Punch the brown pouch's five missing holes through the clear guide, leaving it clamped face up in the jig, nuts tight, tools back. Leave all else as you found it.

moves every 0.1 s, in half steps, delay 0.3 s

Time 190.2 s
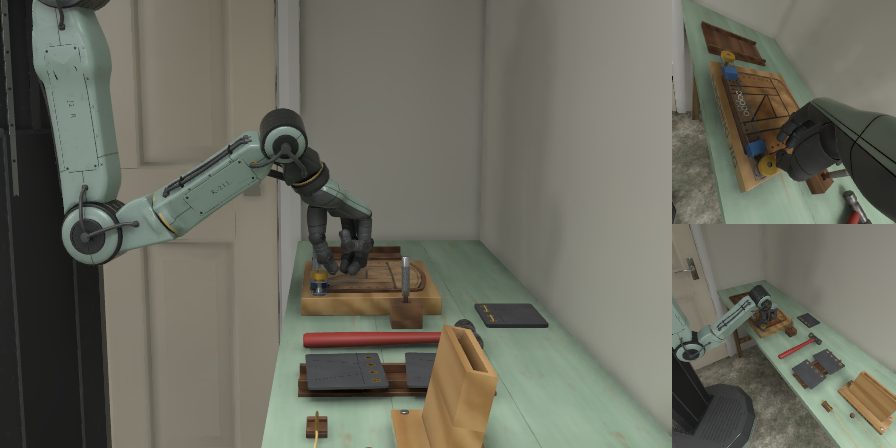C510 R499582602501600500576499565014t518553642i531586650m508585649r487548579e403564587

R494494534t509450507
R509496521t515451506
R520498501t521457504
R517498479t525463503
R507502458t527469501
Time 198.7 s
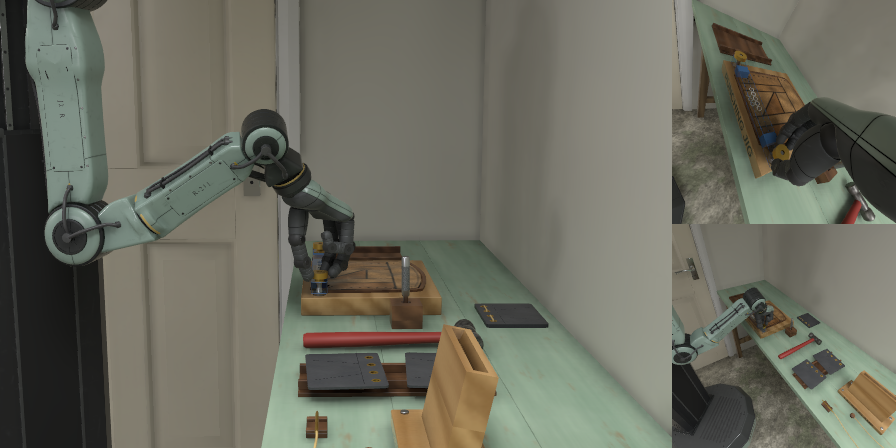C510 R492582600500600500575500566028t520534648i530580650m508581649r487548579e397564588

Ri500497500m500495500
Rt500510498i499495498m500496498r500500499
Rt502523494i498490496m499491496r500500496
Rt503533489i498484494m499486493
Rt504531488i498483494m499485493r500500496
R500500498500506500500t504531489i497481494m499484493r500500497
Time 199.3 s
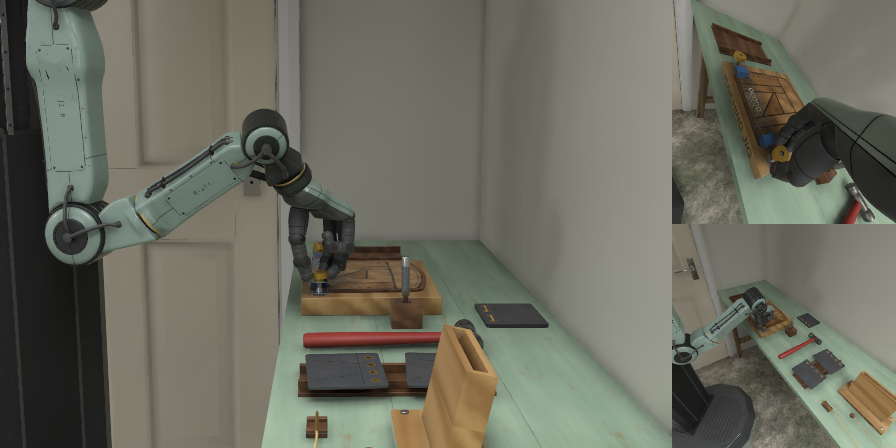C510 R492582600500600500575500566025t520532648i531576650m508576650r487548580e397564588

R500500500500532500500m499483493r500500497
R500500500498558500500t504531488r500500497
R500500498498568500500i497482493m500484493r500501497
R500500498500566500500
R500500498500564498500t507532488r500501497
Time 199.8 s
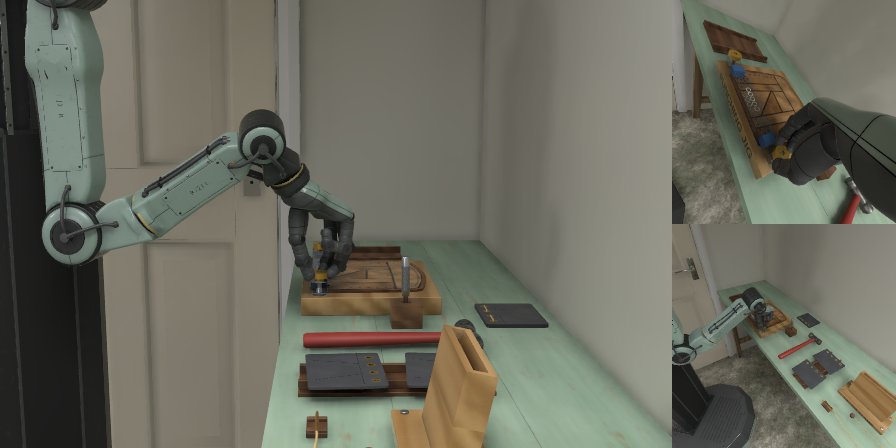C510 R492582600500600500579500562019t519537648i531574650m508575649r487549574e394564588

R500500496498562498500
R500500496498542500500
Rt511532488m498483492r500501498
hold
hold
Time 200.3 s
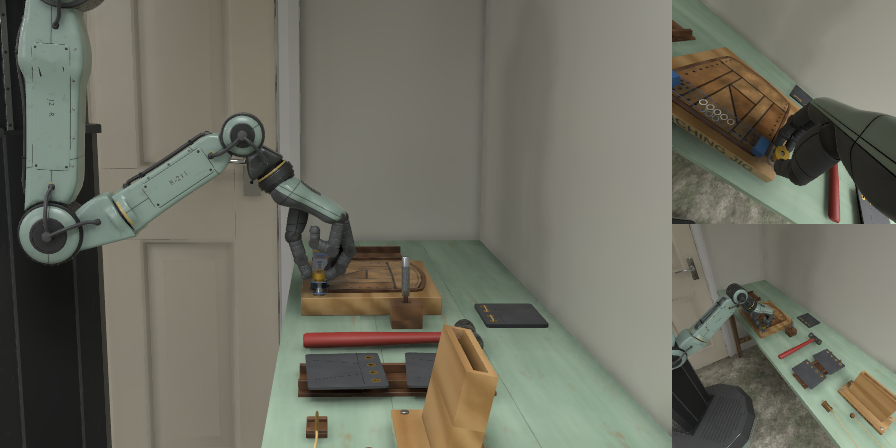C510 R492582601500600500600500500019t515536648i532573650m509575650r487550569e385563587

R500500498500500500500
Rt512533487r500501500
hold
hold
R500500500500500500500
Rt513533487
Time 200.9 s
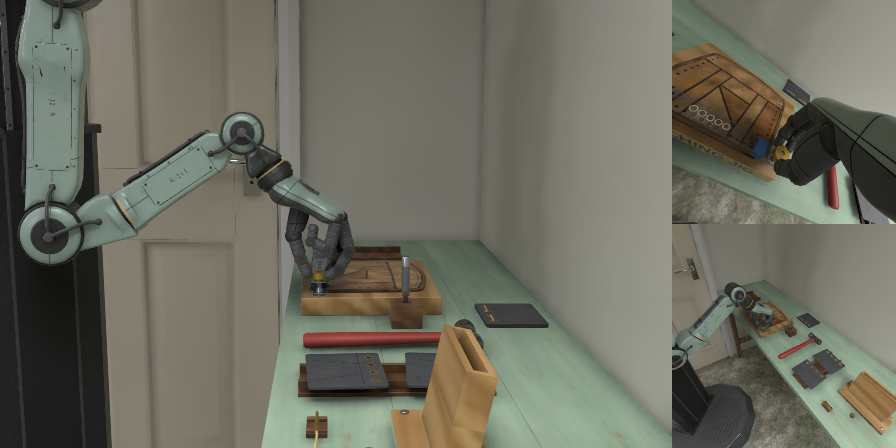C510 R492582601500600500600500494019t515536648i532573650m508575650r487552567e386563586

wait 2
Rt510525492i497487496m500487495
Rt504509498i499495499m500495498
Rt500499500i500501500m499500500
Rm499500500
Rm500501500
Rt501500500i500501500
Rt501498500i500503500m500503500
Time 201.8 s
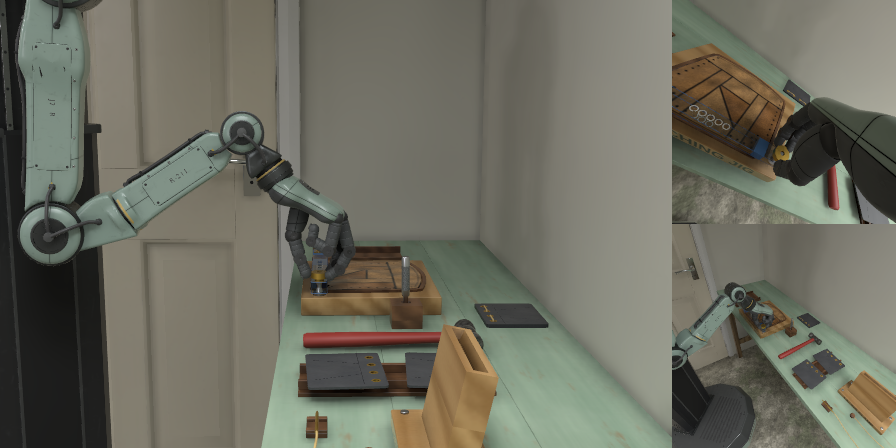C510 R492582601500600500600500494022t515534648i532574650m507576650r487552567e386563586

Rt502495500i499508500m500506500r500499503
Rt503495500r500499506
Rt503498501i499504500m501502500r500499506
R500500500500496500500r500499507
R500500498500476500500r500499506
R500500498500452500500t501501500r500498505
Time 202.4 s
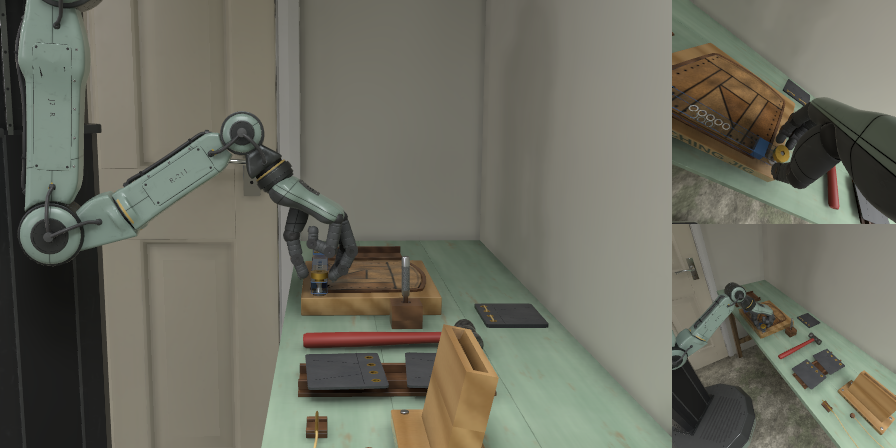C510 R492582601500600500600500494035t518529648i531582650m508583650r487551572e386563586

R500498498500440500500
R500498498500436500500
R500500498500434500500
R500500498502434500500
R500500498502454502500
